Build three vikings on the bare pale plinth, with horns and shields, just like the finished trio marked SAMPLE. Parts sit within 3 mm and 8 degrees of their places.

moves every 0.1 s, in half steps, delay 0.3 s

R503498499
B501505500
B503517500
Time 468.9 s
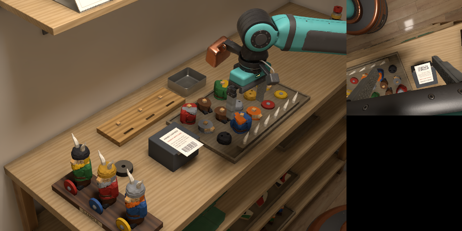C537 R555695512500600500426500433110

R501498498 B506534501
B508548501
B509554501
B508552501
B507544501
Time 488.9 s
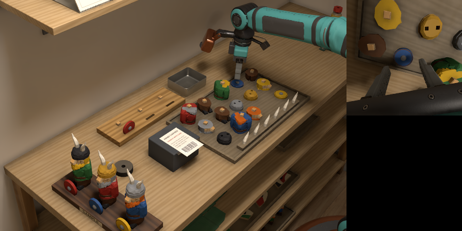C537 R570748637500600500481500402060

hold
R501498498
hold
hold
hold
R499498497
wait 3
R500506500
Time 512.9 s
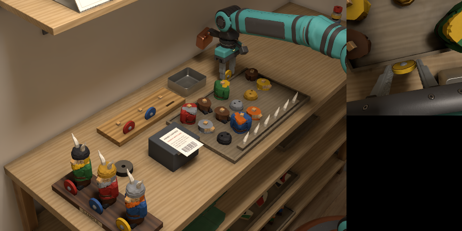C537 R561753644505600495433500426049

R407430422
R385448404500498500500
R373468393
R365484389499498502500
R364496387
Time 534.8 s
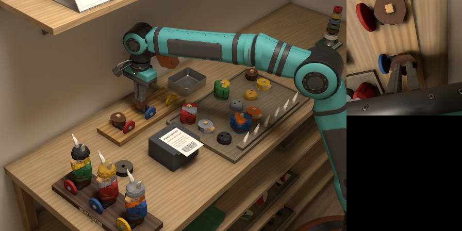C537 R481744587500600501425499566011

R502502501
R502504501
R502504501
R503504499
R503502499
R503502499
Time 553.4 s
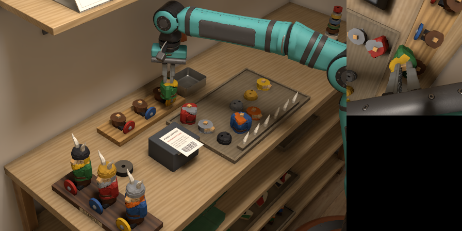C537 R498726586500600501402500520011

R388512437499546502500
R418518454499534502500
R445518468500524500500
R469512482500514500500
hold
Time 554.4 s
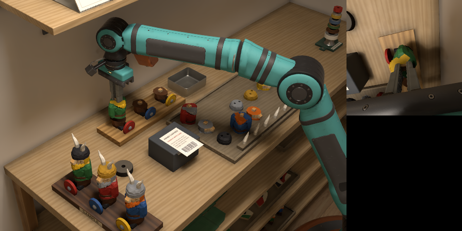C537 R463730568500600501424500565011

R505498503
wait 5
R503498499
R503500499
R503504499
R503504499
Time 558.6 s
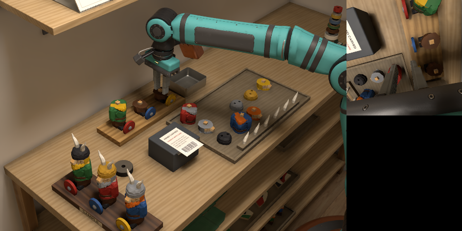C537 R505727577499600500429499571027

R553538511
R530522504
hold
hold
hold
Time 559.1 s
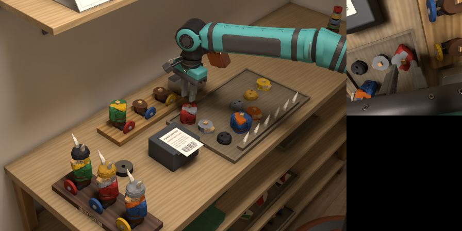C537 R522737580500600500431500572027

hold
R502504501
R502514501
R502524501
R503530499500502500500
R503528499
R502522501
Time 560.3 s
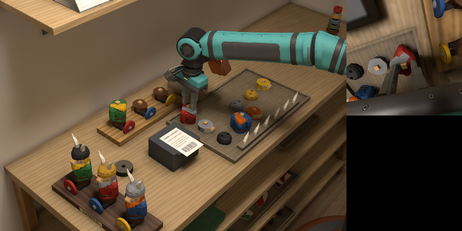C537 R522744580500600500432500573027

R503498499500500500473
hold
hold
hold
hold
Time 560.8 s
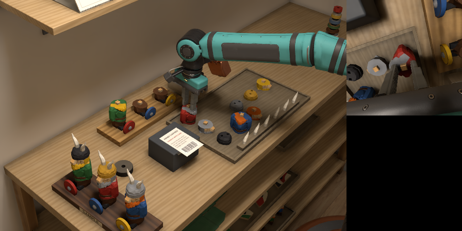C537 R522744580500600500432500573013

hold
R496486500
R487472503
R468450506500498500500
R445434511500496500500
R414422515499492502500
R390422518499492502500
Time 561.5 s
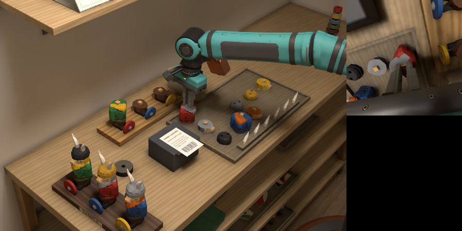C537 R520741581500600501432500573011

R372436523499490502500
R364454525500492500500
R372480523500492500500
R389502520502492501500
R417514514501494503500
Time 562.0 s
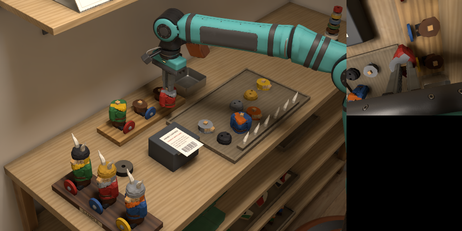C537 R499728585500600500427500569011

R445516511
R470512507499498502500
hold
hold
hold
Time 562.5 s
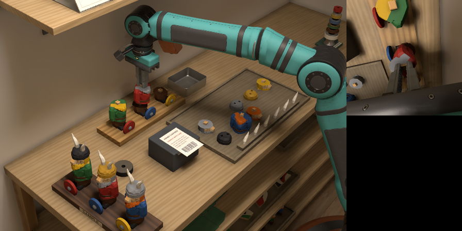C537 R481730588500600501425499566011

hold
R503498499
R503500499
R503502499
R503504499
R503504499
R503504499
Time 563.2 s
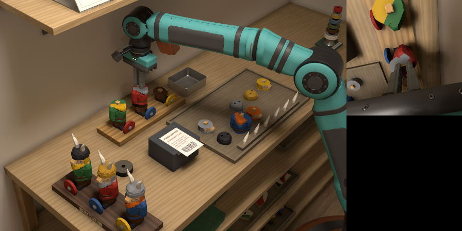C537 R481731588500600500425500566011

R503502499
R503502499
hold
hold
hold
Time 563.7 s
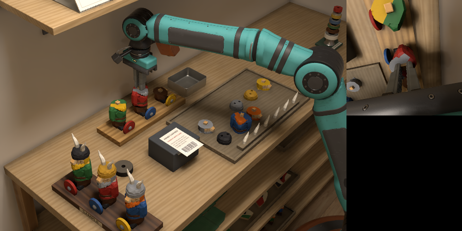C537 R481732588500600500425500566011

hold
R502500501
R502502501
R502506501
R503504499
R503502499
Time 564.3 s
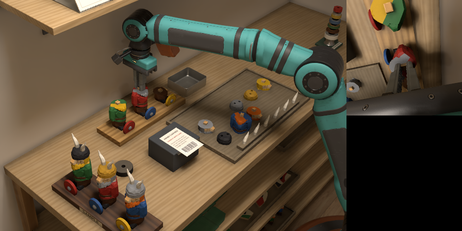C537 R481733588500600500425500566011

R503500499500500500516
R503498499
hold
hold
R504494500
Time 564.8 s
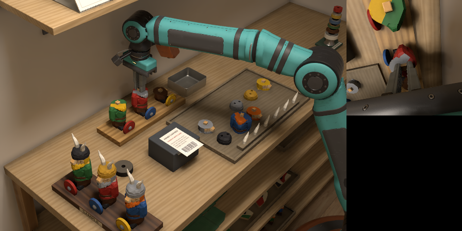C537 R481734588500600501425500566027

R504484500
R504474500
R514462498500492500500
R530458495500482500500
R556464488500466500500
R583478482499452502500
R613488476499434502500
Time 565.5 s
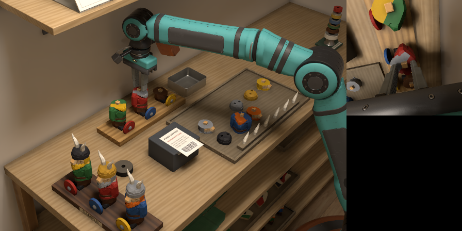C537 R481730587500600500423500564027

R638494471500420500500
R656496467502402501500
R664498464500388500500
R668498464500378500500
R669498467501374498500
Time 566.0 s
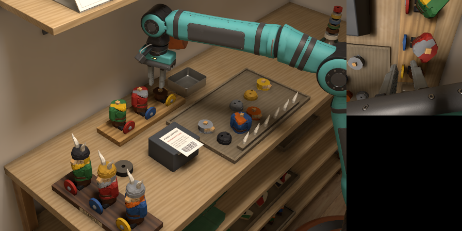C537 R501727583500600500404500529027

R670498465501374498500
R668500464500378500500
R663510466500390500500
R653522468500402500500
R631536472500420500500
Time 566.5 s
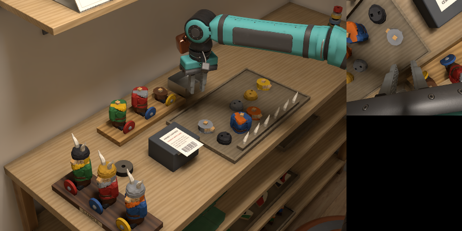C537 R534727576500600500415500447027

R606546477500436500500
R573544483500456500500
R547536490501472498500
R525520495
hold
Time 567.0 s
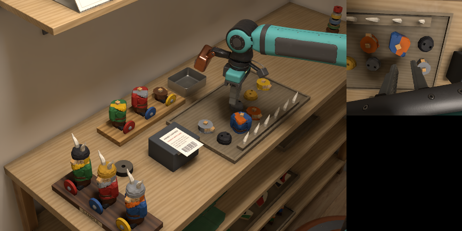C537 R562733570499600500462500407027

R505500498500498500500
hold
hold
hold
hold
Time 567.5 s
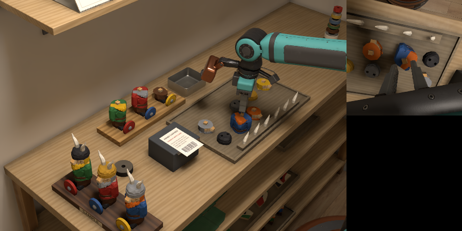C537 R566737570500600500471500404027

R501498498
R499498497
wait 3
R503508499
R503516499
R503526499
R501530498
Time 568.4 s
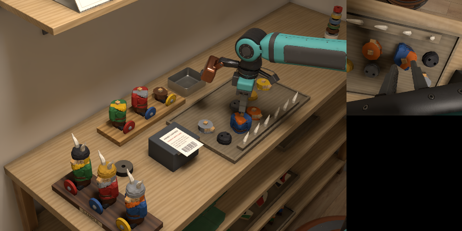C537 R566737570500600500471500404027

R500528500
R501522498
R503516499
R503510499
hold
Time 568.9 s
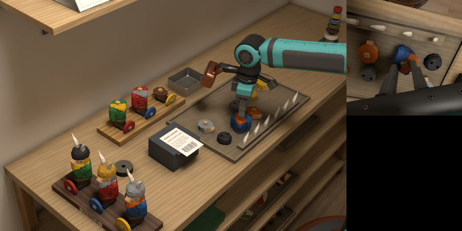C537 R566743570500600500471500404027

hold
hold
R501498498500500500473
hold
hold
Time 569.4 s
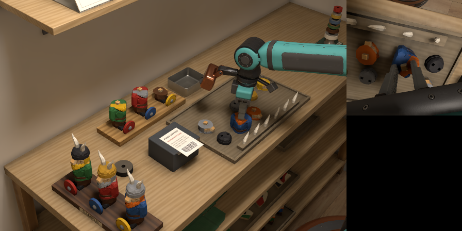C537 R566745570500600500471500404027

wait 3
R487484509500492500500
R466468519500484500500
R437442536500470500500
R410424549500458500500
R382416566500444500500
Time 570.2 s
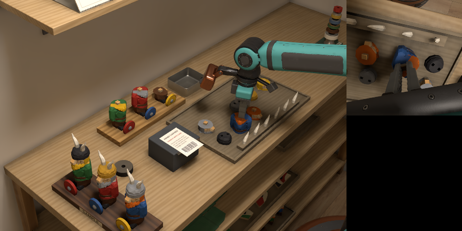C537 R565744570500600500473500404011

R360422577500434500500
R345444585500424500500
R341464588500418500500
R339482589499416502500
R341490588499418502500
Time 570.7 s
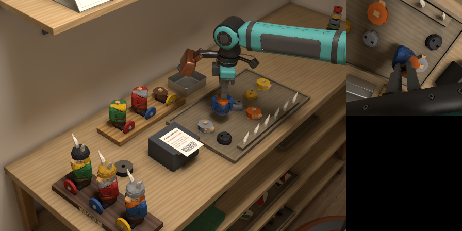C537 R544729582500600500507500400011

R350496583499426502500
R366500576500436500500
R393506560502450501500
R421514545502462501500
R452518528501476503500
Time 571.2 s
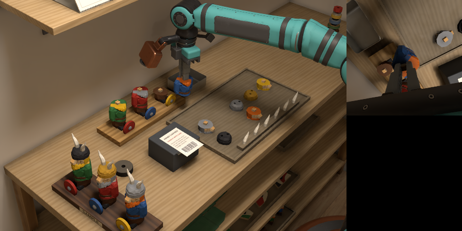C537 R511726599500600499559499419011

R477520515
hold
R501506503500498500500
hold
hold
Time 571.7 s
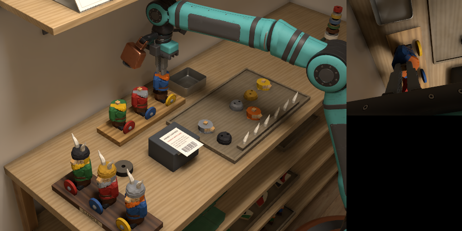C537 R498729607500600500575500434011

R503498499
hold
R503498499
R503500499
R504502500
R504504500
R504504500
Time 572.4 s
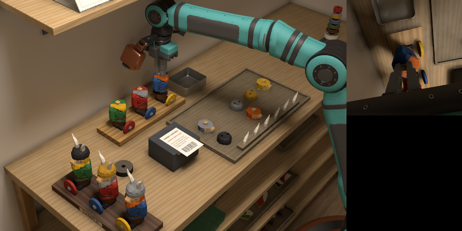C537 R498730607500600500576500435011

R502504501
R502504501
R502504501
hold
hold
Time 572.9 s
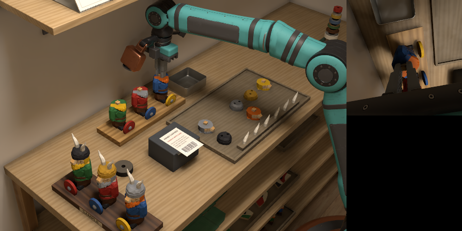C537 R498732607500600500576500435011

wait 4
R504496500
hold
hold
R503500499
R503504499
R503506499
hold
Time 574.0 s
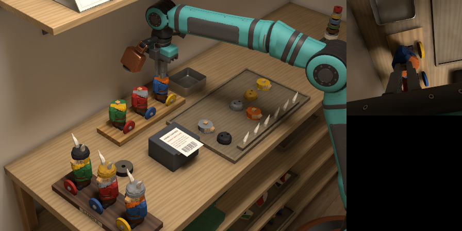C537 R498733607500600500576500435011

R502502501
R502500501500500500516
hold
hold
hold
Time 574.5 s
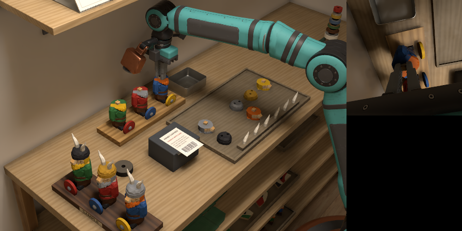C537 R498734607500600500576500435012

R504494500
R511486501
R519474503
R538462508
R562458515500498500500
R593464525
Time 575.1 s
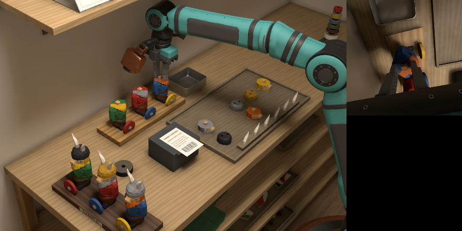C537 R499733607500600500576500435027

R619476531500496500500
R644488539500496500500
R662494544500494500500
R673496547500494500500
R676498546500492500500
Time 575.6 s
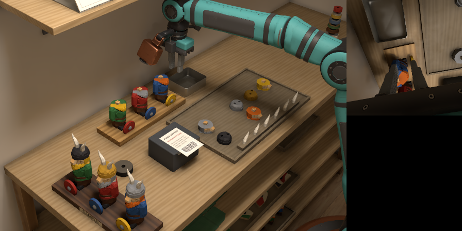C537 R517727612500600500577500436027

R678502547500492500500
R676506546501492498500
R678518547501494498500
R673532547501494498500
R668548544501494498500
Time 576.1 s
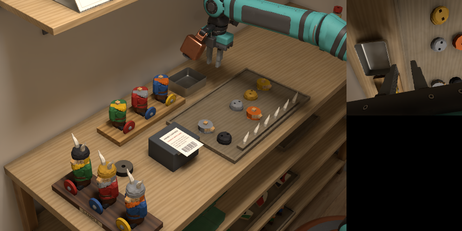C537 R552727622499600499580500440027

R656560541501494498500
R634566536
R609564528501496498500
R577554521
R550540512
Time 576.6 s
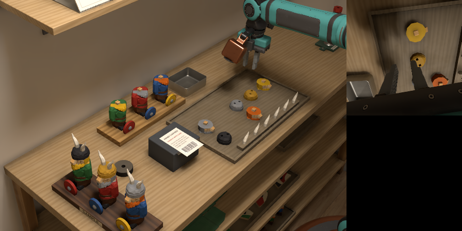C537 R584737631499600500583500444027

R526522506
hold
R503502499
hold
hold
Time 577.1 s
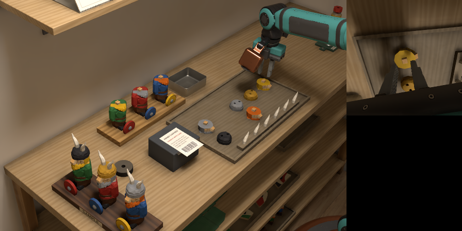C537 R595745634500600500583500444027

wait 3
R499498497
hold
hold
R500506496
R500514496
R500524496
R499530497
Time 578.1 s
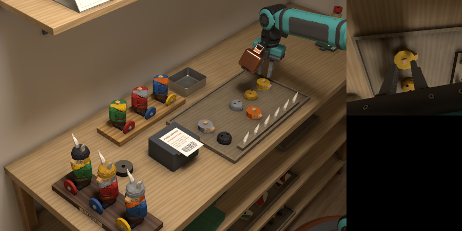C537 R595746634500600500583500444027

R501528498
R501522498
R501514498
R501510498
hold
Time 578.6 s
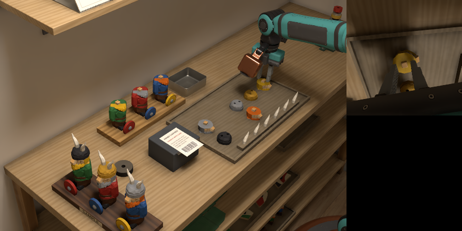C537 R595751634500600500583500444027

hold
hold
R501498498500500500473
hold
hold
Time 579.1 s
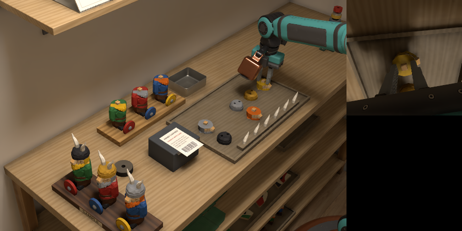C537 R595753634500600500583500444027

hold
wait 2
R485484490
R469468482
R444440469
R426418460502502501500
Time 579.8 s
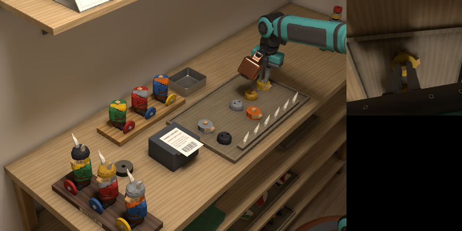C537 R594753633500600500583500444011

R401398448
R379386437499504502500
R355388424499504502500
R337398415499504502500
R324418409499504502500
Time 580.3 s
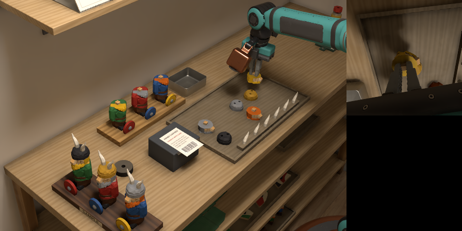C537 R579737625500600501582500443011

R321442407499506502500
R318466408499506502500
R319484406499506502500
R319494406499506502500
R319498406499506502500
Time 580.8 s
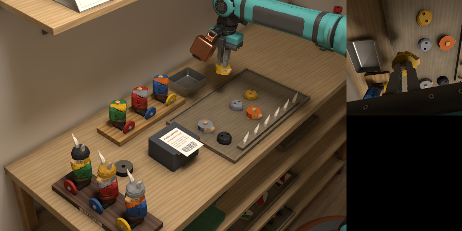C537 R544721608500600501580500440011

R318500408499506502500
R318500408499506502500
R318502408
R322500408500504500500
R336500417500504500500
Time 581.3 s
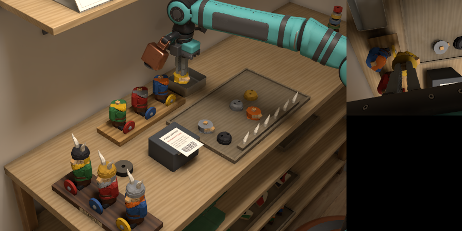C537 R507720590500600501578500437011

R354502426499504502500
R379508439499504502500
R400516450
R425520462
R446522473
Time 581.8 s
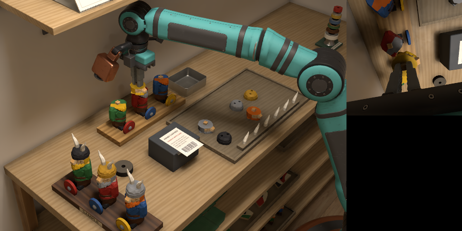C537 R475721573500600501576500435011

R471514483
hold
hold
R502498501
hold
